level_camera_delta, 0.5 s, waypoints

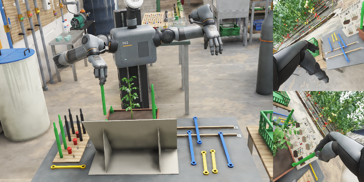R -214 547 1380, -4 98 -21, 46 -17 -87, 0, tips 17 39 122, 24 48 123, 6 55 125, -14 43 56. L 374 505 1634, 0 100 0, -21 0 98, 96, tips 17 13 122, 29 -106 123, 6 -107 125, -18 -107 121. Base. Camera 910, -3 40 91, 100 8 0

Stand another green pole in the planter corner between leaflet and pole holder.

R499512497500499498500t504526487i499488494m500483491r500500500 L500500500 B500500500
